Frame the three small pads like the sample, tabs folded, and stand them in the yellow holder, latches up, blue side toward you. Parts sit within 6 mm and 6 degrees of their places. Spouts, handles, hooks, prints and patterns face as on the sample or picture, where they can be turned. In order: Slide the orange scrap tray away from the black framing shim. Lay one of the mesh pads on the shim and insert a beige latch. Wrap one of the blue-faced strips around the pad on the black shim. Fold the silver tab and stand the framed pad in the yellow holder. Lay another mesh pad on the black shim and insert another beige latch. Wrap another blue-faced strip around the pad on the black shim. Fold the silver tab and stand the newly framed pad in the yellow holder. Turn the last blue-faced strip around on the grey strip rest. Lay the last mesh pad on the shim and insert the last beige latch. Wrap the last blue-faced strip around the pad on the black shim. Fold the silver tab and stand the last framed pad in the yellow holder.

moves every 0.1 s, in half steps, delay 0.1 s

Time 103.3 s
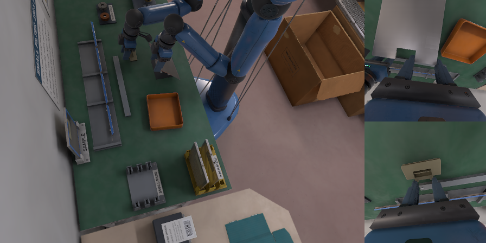C565 R457763451475597493527500404035e536716502 L495737422475597493528500404052e578716404

L472576515508504477500
L467570498508502482500
L477542496506502490500
hold
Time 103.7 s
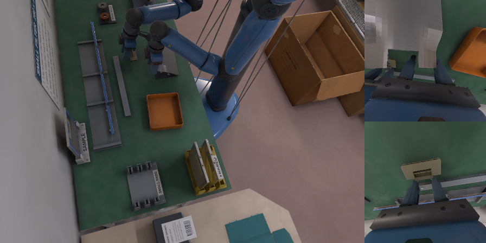C565 R457763452476597492528499404035e536716502 L491753426491600497528499404047e570716407

hold
hold
R500498500500500500500 L500500500500500500500
R500500500 L500500500
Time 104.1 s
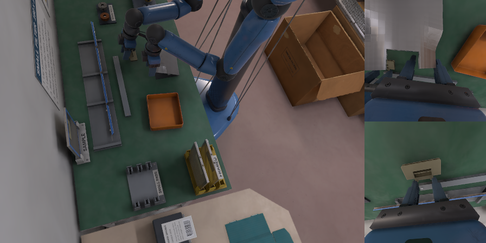C565 R457763451476597492528499404035e536716502 L490754426492600498527500404047e569716407

hold
hold
L498498505505504502506
L499496510511508503512
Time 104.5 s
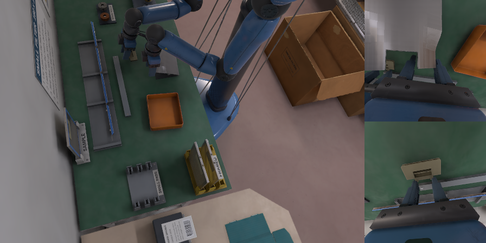C565 R457763451476597492528499404035e536716502 L490754426492600498527500404047e569716407

L500494513519512506500
L502492512524514507500
L503490510527518508500
L504490507530520509500
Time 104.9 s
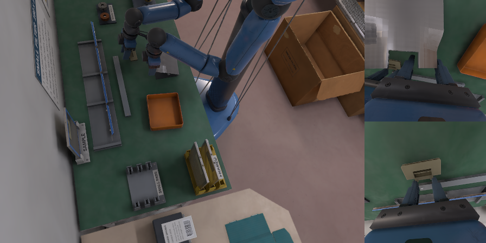C565 R457763451476597492529499404035e536716502 L490753428489599512519513403059e572716406

L506490506532520508500
L506490506532520508500
L505490504531520510500
L505490504530518509500
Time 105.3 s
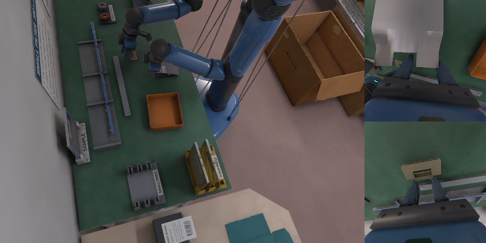C565 R457763451476597492528499404035e536716502 L491751429487592536502537407059e576716404

L506490503529518507500
L505490502527516508500
L504492503521512505500
L503496501514510504489
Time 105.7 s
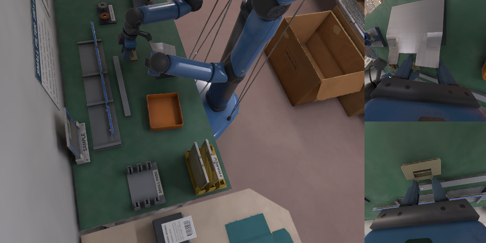C565 R457763451476597492528499404035e536716502 L492749430487581557487556418059e578716404

L502500499
L501502497
L499502498
hold
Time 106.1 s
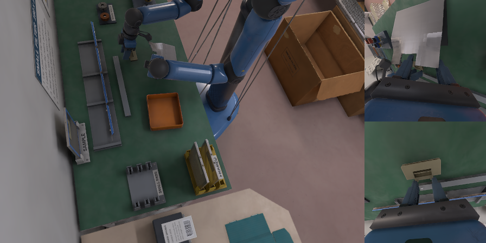C565 R457763451476597492528499404035e536716502 L492749429488577563482561422052e577716404

hold
L500500500502500499495
hold
hold
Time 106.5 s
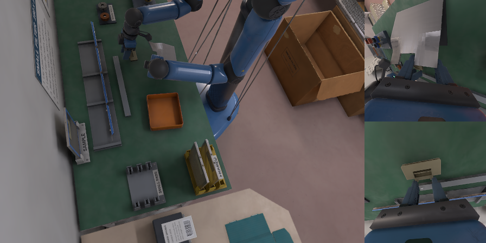C565 R457763451476597492528499404035e536716502 L492749429489577563482561423052e577716404

R499500503 L498500501492494498500
R498500505 L498502501484488495500
R496500509 L500504500476486493500
R494500510 L499506498472484490500
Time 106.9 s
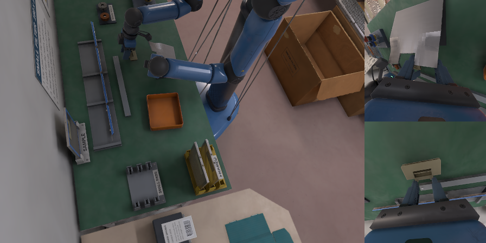C565 R457763452476597492529499404035e536716503 L492749429487580558487557419052e577716404

R494498510 L498504496469482490500
R495498512 L499504494470480491500
R494500515 L500504496470480491500
R493500517 L500502496470482491500
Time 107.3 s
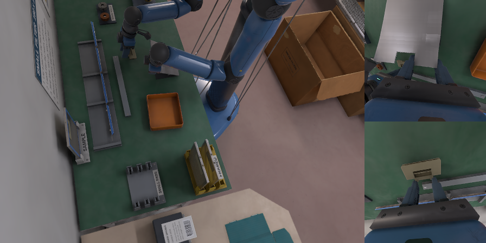C565 R456763454476597492528499404035e536716503 L492750428487592537502537407052e577716404

R493500517 L500502496470482491500
R493500517 L500502496471482489500
R493500515 L500506496471482489500
R493500513 L496514493472484490500
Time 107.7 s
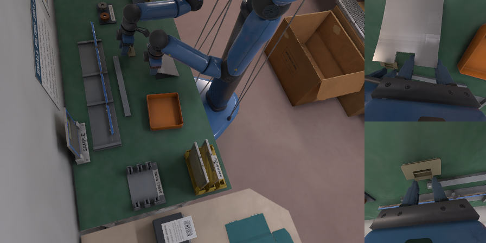C565 R454763458476597492528499404035e536716503 L492751427491599513518515403052e572716405

R496500509 L487536493483490493500
R498500505 L478558494494496494500
L483568493501500493500
L483560493502500495500
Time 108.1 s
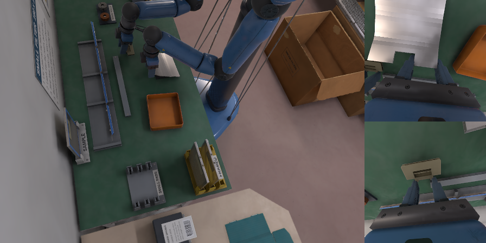C565 R453763460476597492528499404035e536716503 L489758426497600499527500404052e566716407

L488548495
L492536498
L495526498500500500500
R500498500 L497520499
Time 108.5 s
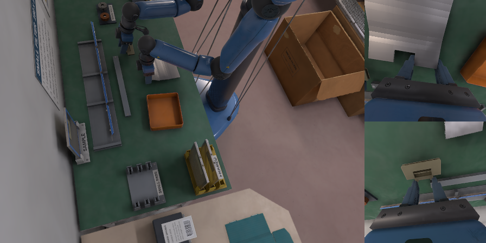C565 R453763460476597492528499404035e536716503 L486769425500600500527500404052e564715407

hold
L500504500
hold
hold
hold
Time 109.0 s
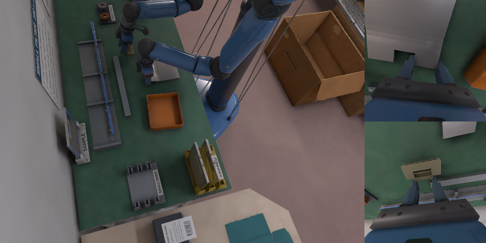C565 R453763460476597492528499404035e536716503 L485772425500600500527500404052e563715408

L504500498
L505500497498500501517
L504500500
hold
hold
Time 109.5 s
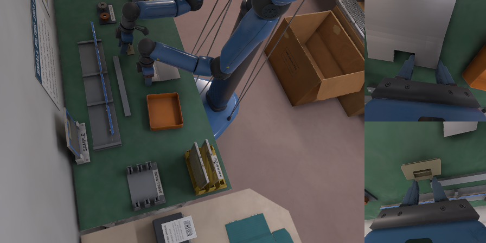C565 R453763460476597492528499404035e536716503 L486772425500600500527500404059e564715407

L500496500
L500480500
L500466500501502502460
L509474504500506504460
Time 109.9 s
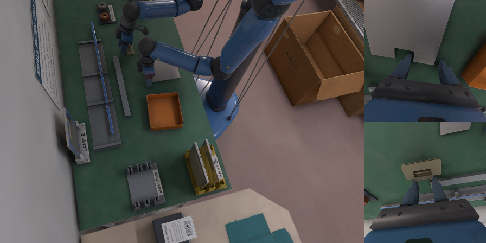C565 R453763460476597492528499404035e536716503 L486770425500600500527500404069e564715407

R503500496 L524490510499512510460
R510502481 L545500519499522519460
R520506462 L560502526501530527474
R529508441 L575500532501536531500
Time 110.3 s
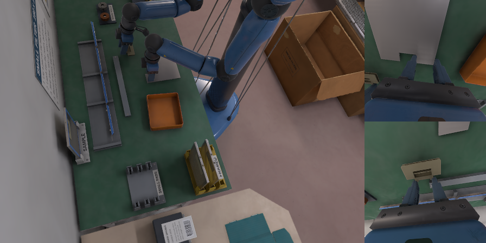C565 R454763458476597492528499404035e536716503 L491767427492600500517501402036e573716406

R535510426499498503500 L581498535500540537500
R536512421 L577500536500538534500
R536512423 L565500531500532530500
R530512434 L546502522500524521500
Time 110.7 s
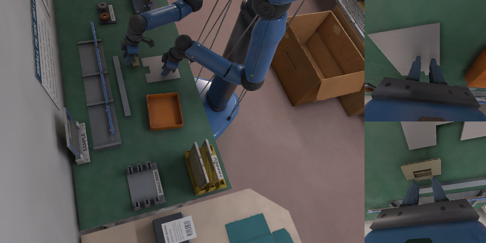C565 R461766443474596492528500404035e535716501 L508767435467594506488502401024e598714394

R523512446 L531506515500516513500
R513518470500500500500 L515512507501508506500
R506520490 L506516503
R502512499 L501512502
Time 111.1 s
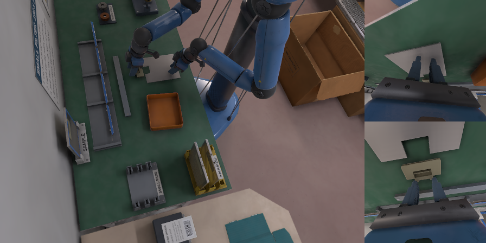C565 R466769432474596493528500404035e533716497 L516768438457590510475500403024e604710384

hold
R498500501
hold
hold
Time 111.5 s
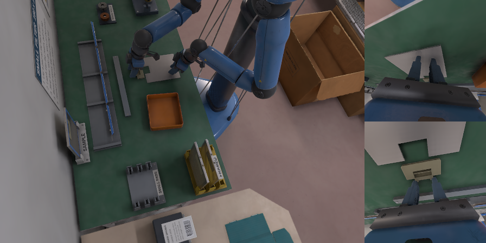C565 R467770432474596492528500404035e533716497 L516769438457590511475500403024e604710384

hold
R501500506498502505500
R504500511498504508500
R511500512
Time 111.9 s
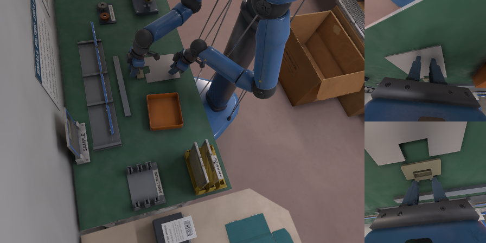C565 R467770432472596492527500404035e534716498 L516769438457590511475500403024e604710384

R519502510
R524502507501500502500
R529504507
R532502508
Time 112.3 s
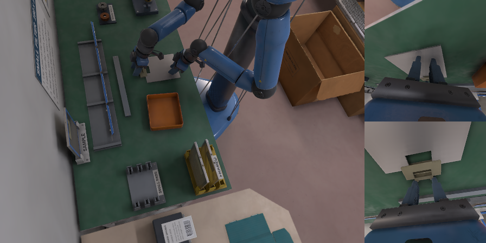C565 R471771434470595492527500404035e537716502 L516769438457590511475500403024e604710384

R533502510
R527502508
R519502506
hold
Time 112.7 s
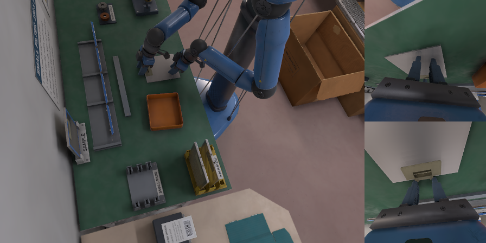C565 R477771436470595492526500404035e540716506 L516769438457590511475500403024e604710384

hold
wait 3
R500500500500500500511
hold
hold
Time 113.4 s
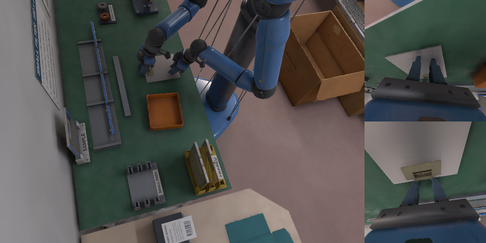C565 R478771436470595492527500404035e541716507 L516769438457590511475500403024e604710384

hold
R496490502500500500478 L502494499
R492472502500498500500 L504474498499502498500
R478466510504486498500 L489466483496508497500
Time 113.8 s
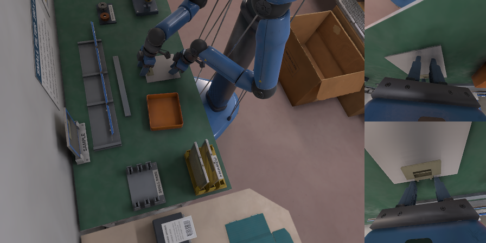C565 R478770436470595492527500404046e541716507 L516769438458590511475500403024e605710384

R457476526507470496500 L461478458494518494500
R440484540509456495500 L437490439492526490500
R428488548511446494500 L426494427490532490500
R421490552511440494500 L421494422487534489500
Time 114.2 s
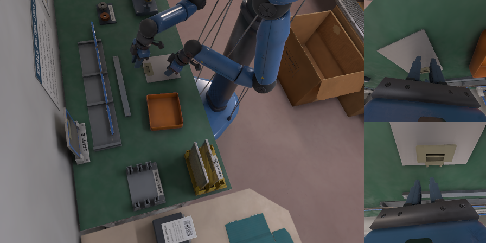C565 R469764442475596490546503411024e539716505 L509764430463592513463498407024e605712394

R420492553512440493500 L421494422487534489500
R421490552513440495500 L423494421487534489500
R422488554513438495500 L422494420487534489500
R422490554513438495500 L423494421487532489500
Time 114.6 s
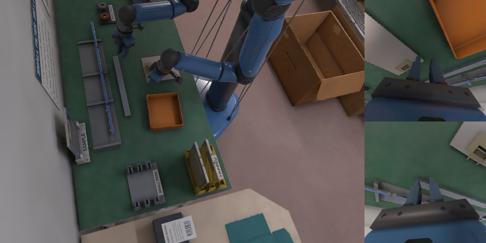C565 R452762453485598489581506441024e529716499 L491762413474596513440495420024e586716404

R422490554512440493500 L423494421487532489500
R423488556512440493500 L423494421488534491500
R422488557511440496500 L421492422488534491500
R426490552511444496500 L423492421487534489500
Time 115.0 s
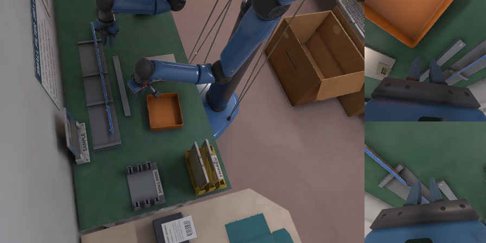C565 R434760465494600493599504484024e513712496 L474761395485598510421494439024e561715402

R435490547511448496500 L425492420487532489500
R449500537508460498500 L426492422490532490500
R470518521505478497500 L428492427490530490500
R487522509504490498500 L443502442490524494500
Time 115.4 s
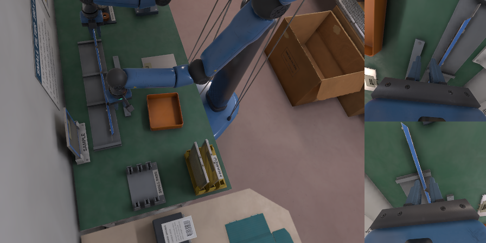C565 R420759476499600499597501522024e498706495 L457760378496600505408498461024e537706394

R496510502501496502500 L467518465494514497500
L488522486497506499500
L498512496498502501500
hold
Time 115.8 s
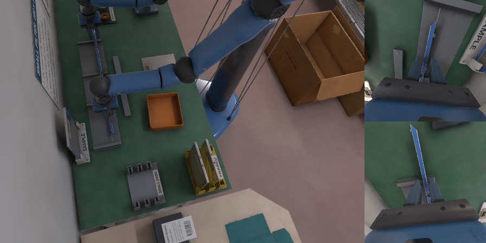C565 R418762477500600500596500527024e496705495 L448762369500600500404500473024e525699390

hold
hold
hold
R498510501 L499510503
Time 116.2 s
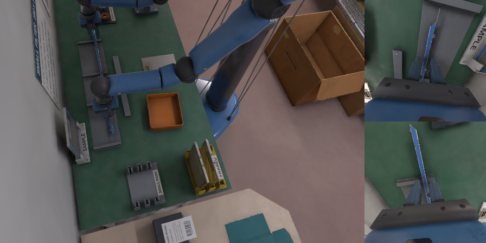C565 R418762477500600500596500527024e496705495 L448763369500600500404500473024e525699390

R498520501 L500518504
R497520499 L499520503
R497516499 L498518501
R500510500
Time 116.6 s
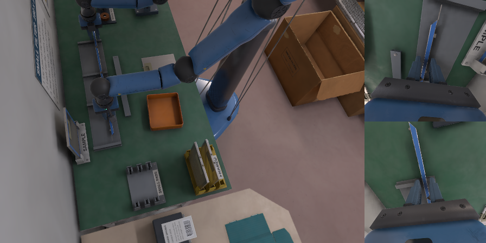C565 R418765477500600500596500527024e496704495 L448766369500600500404500473024e525698390

hold
hold
R500498500500500500476 L503500501500500500476
hold
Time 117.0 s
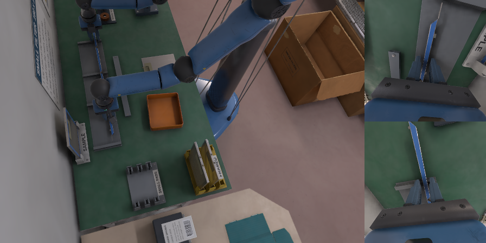C565 R418766477500600500596500527024e496704495 L448767369500600500404500473024e525698390

hold
hold
hold
hold
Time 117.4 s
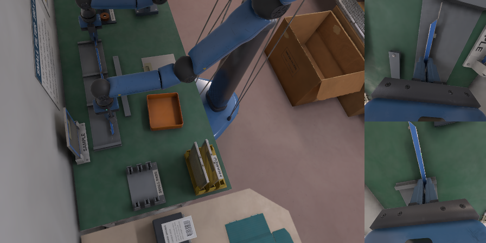C565 R418766477500600500596500527009e496704495 L448767369500600500404500473009e525698390

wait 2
R503478501 L502476499
R503456501500502500500 L504456500500498500500
R507454501500506500500 L511454503500494500500
R514464501500510500500 L521464505500488500500
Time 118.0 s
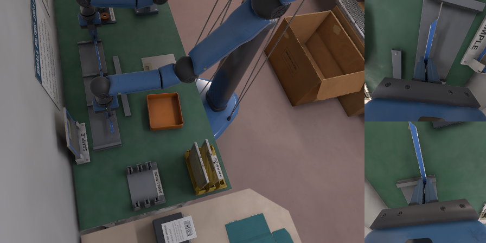C565 R418762477500600500596500526009e496704495 L448763370500600500404500472009e526699390

R527482499500524500500 L543480508500476500500
R541496496499538498500 L569494514502464499500
R548500492501544497500 L585500517502458499500
R551498488500548500500 L589500522502456499500
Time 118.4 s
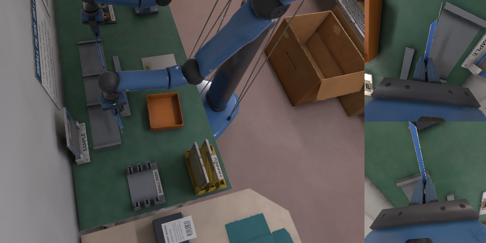C565 R423757476500600500600500509009e501707496 L458758371500600500410500456009e535705393

R553500485500548500500 L590500524500454500500
R551500481500548500500 L590500526500454500500
R550500479499548498500 L587500530502454499500
R552502478499546498500 L585500531501454497500
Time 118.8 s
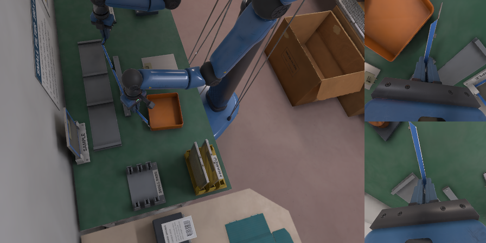C565 R435757473499600500596501472009e510711496 L478758376499600500431499428009e554713398

R550502475499544498500 L583502535501452497500
R549500473500544500500 L582502537500452500500
R549500473500542500500 L578500539500454500500
R550500475499540498500 L575500541502454499500
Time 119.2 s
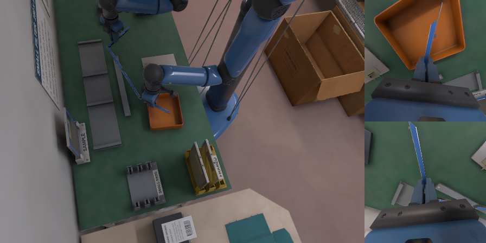C565 R446757468500600500580500441009e519714497 L496758384500600500461500408009e572716403

R548500476497534499500 L571500546502454499500
R548500479498528501500 L567502548502454499500
R546500480498524501500 L559502554502454499500
R542500481497524499500 L551502559502454499500
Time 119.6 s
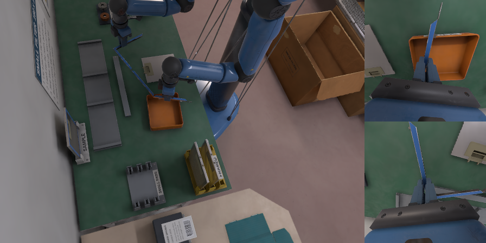C565 R456757463500600501561501421009e526715498 L513758393500600499497499400009e590716407

R541500482497522499500 L543500563502456499500
R537498484497520499500 L536502567502456499500
R536500487497518499500 L529502569503454501500
R534502488497518499500 L523504567503456501500
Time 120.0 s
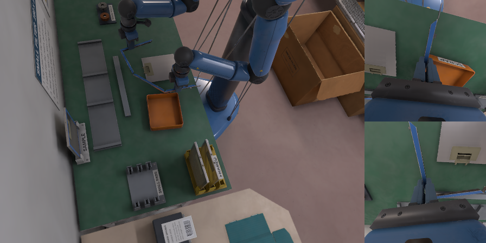C565 R465757460500600501545501411009e532716500 L523758406500600499533499406009e602713403

R530518493499516498500 L515518560504462498500
R522534495500512500500 L508536548504468500500
R514548497498508501500 L504548532502478499500
R508552498498506501500 L503552519502486499500
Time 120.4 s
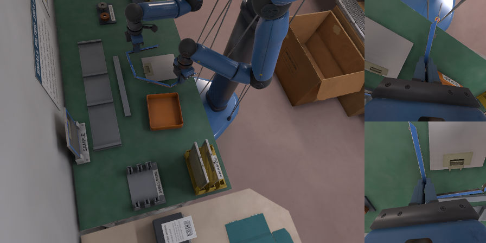C565 R472761458500600501535501406009e536716503 L527762419500600499559500419009e603712397

R504542500 L503542510
R503526501 L505528504
R500512500 L503514501
hold
